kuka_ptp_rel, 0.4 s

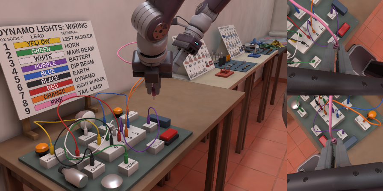R joints -12 24 21 95 62 30 78, 518 4 253, 28 50 -82, 87 -49 0, 11. L joints 23 17 23 107 56 43 53, 451 218 247, 29 -49 -82, -86 -52 1, 11. Torso joints 806. Base. Camera 75 777 468, 56 -76 -34, -81 -59 0

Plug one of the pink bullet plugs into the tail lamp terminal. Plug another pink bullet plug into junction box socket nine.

R: PTP_REL {A1 -7.78, A2 8.62, A3 -2.54, A4 -8.21, A5 0.30, A6 -3.43, A7 6.85}
R: GRIP(0.3)
L: PTP_REL {A1 -3.16, A2 2.24, A3 1.62, A4 -1.67, A5 4.15, A6 -2.34, A7 -1.76}
L: GRIP(0.0)
